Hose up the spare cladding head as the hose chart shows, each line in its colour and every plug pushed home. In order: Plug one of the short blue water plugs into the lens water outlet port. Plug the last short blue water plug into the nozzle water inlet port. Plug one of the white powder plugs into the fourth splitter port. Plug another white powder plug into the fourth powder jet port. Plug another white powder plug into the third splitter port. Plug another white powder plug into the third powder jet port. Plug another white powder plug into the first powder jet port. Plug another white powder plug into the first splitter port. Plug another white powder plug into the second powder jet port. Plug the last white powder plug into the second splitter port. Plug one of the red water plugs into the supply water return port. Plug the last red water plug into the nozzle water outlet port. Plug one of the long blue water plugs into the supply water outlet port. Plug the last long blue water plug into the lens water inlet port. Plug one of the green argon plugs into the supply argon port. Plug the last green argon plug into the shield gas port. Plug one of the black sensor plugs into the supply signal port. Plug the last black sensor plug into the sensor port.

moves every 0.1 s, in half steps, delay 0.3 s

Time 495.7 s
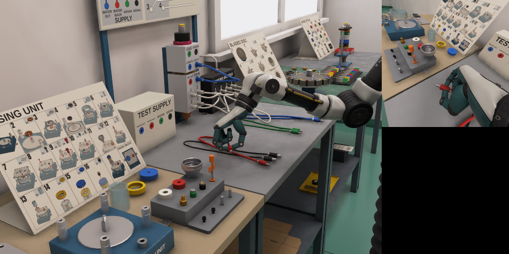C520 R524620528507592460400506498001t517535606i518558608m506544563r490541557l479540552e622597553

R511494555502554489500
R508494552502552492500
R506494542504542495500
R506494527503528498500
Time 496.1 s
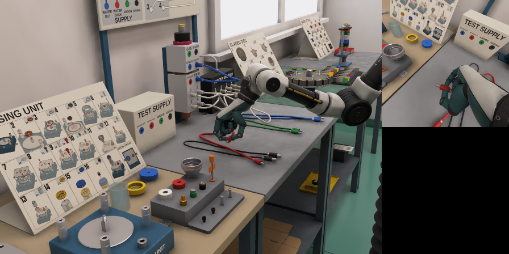C520 R525618543501592460410519540002t517535606i519558608m506545563r490543556l478542551e623597556

R505496511502514499500
hold
R502496499
R502496499
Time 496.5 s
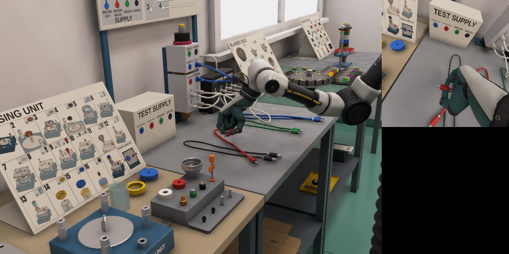C520 R526617552493592462428521566002t517535606i519558608m506545563r490543556l478542550e623597557

hold
B502500500
B509501500
B518502500
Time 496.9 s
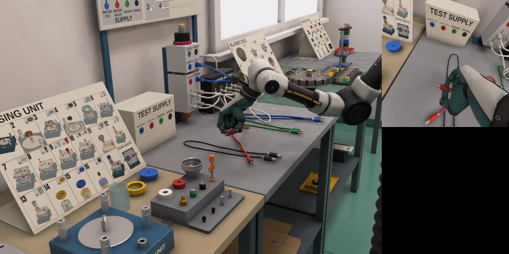C520 R526617553492593463429521568002t517535606i519558608m506545563r490543556l478542550e623597557

B526503500
B533504500
B539504500
B543504500
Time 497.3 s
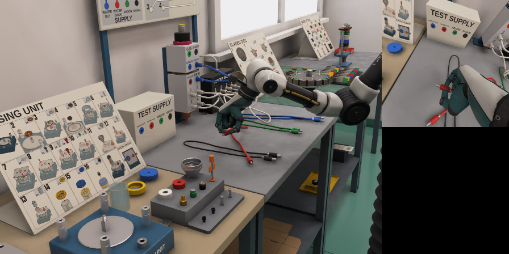C520 R524616552492592463429521567002t517535606i519558608m506545563r490543556l478542550e620597556

B545505500
B545505501
B545505501
B543505500
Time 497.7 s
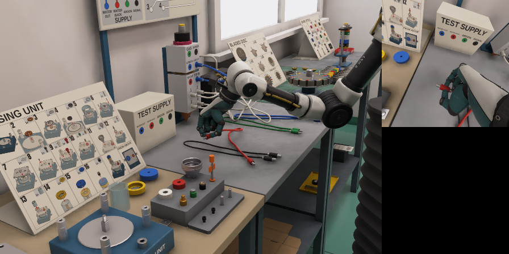C520 R507617546492593463429521567002t517535606i519558608m506545563r490543556l478542550e604597550

B538504500
B531503500
B525503500
B516502500
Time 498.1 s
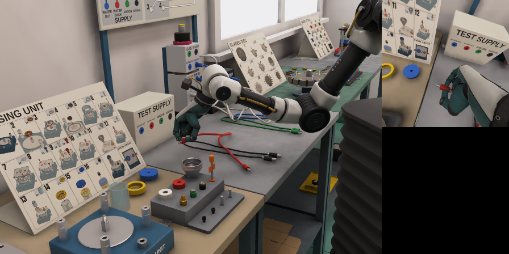C520 R488617539493593463429521567002t517535606i519558608m506545563r490543556l478542550e586597544

B507500500
hold
hold
hold
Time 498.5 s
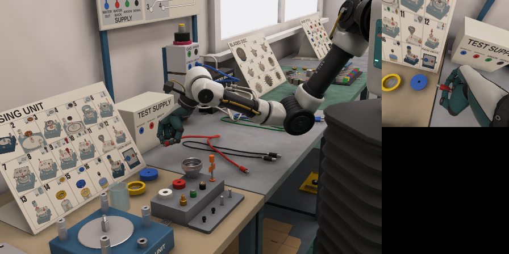C520 R478617536493593463429521567002t517535606i519558608m506545563r490543556l478542550e575597540

hold
R503498512501514497500
R509498528499530496500
R514498539498544494500
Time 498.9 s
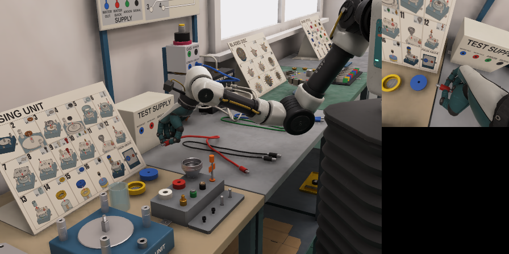C520 R478617536492593463429521567002t517535606i519558608m506545563r490543556l478542550e575597540

R517498544497556495500
R516498542498560497500
R514498539499560498500
R512498535498560501500
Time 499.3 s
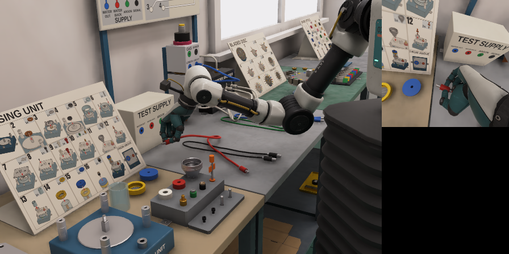C520 R479617541488593464445524580002t517535606i519558608m506545563r490543556l478542550e575597541

R512498533497560502500
R511498531498562504500
R510496532499560506500
R507496532497560507500
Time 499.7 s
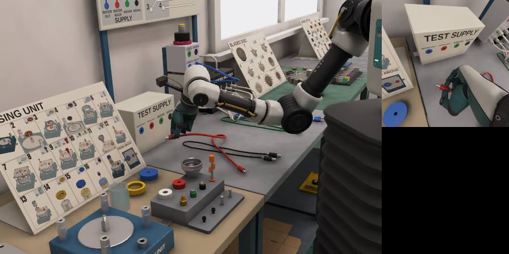C520 R481618551474592471486526595002t517535606i519558608m506545563r490543556l478542550e574596541

R500496532497558507500
R486498533499548506500
R475496534501534504500
R472496526501518502500
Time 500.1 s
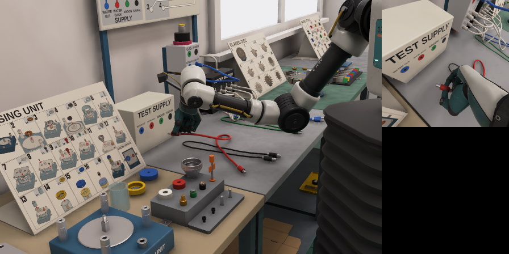C520 R482618558459590484529529591002t517535606i519558608m506545563r490543556l478542550e571595540

R477494516
R488494508
hold
hold
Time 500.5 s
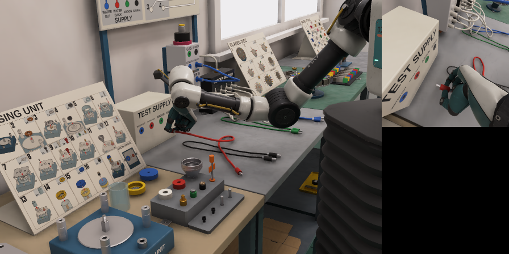C520 R477618566454589496551531580002t517535606i519558608m506545563r490543556l478542550e564590540

hold
hold
R484496508497504495500
R467494519492508488500
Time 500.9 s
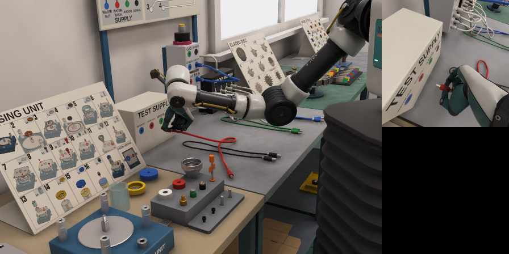C520 R475618567454589496551531580002t517535606i519558608m506545563r490543556l478542550e562589540

R465490523
R472492519
R482494512
R488494508
